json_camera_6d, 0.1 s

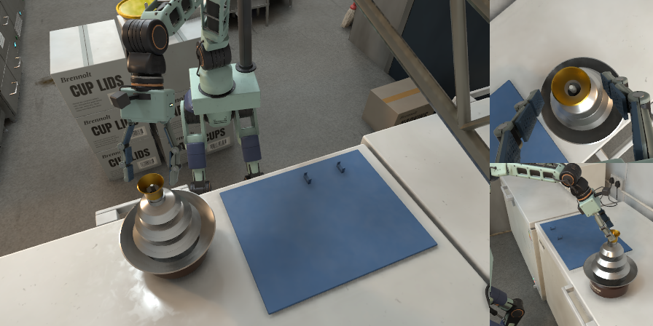R -204 25 716, -4 96 27, -99 -7 10, 88. Base. Camera 870, -2 -66 -75
{"arm": {"position": [-0.204, 0.025, 0.716], "rotation": [-0.110, 0.267, -0.957, -0.993, -0.070, 0.095], "gripper": 0.088}, "base": [0.000, 0.000, 0.000]}

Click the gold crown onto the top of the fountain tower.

{"arm": {"position": [-0.200, -0.013, 0.722], "rotation": [-0.110, 0.322, -0.940, -0.993, -0.072, 0.092], "gripper": 0.088}, "base": [0.000, 0.000, 0.000]}
